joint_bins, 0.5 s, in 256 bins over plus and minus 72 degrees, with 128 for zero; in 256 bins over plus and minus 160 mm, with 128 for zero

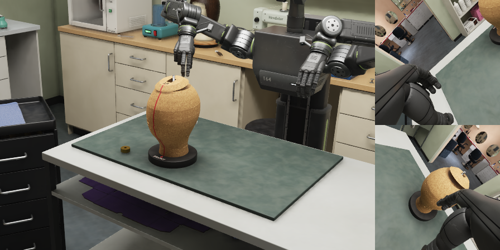R joints 134 56 -114 113 101 -62 29, 493 -182 1117, -2 0 -100, 89 45 -1, 81, tips 13 -11 103, 20 88 105, 5 89 106, -8 33 55, -18 33 50. L joints 142 63 -118 121 -91 74 -124, 471 243 1123, 0 0 -100, -100 -1 0, 45, tips 13 -10 104, 18 -68 105, 3 -68 106, -11 -69 102, -23 -70 91. Torso joints 674. Base. Camera 1912 843 1591, -76 -54 -36, -59 81 2

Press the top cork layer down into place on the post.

124 87 125 84 127 121 155 253 128 128 128 128 128 128 128 128 128 128 128 128 128 128 128 128 128 128 128 128 128 128 143 128 128 128 128 128 128 128 128 128 128 128 128 128 128 128 128 128 128 128
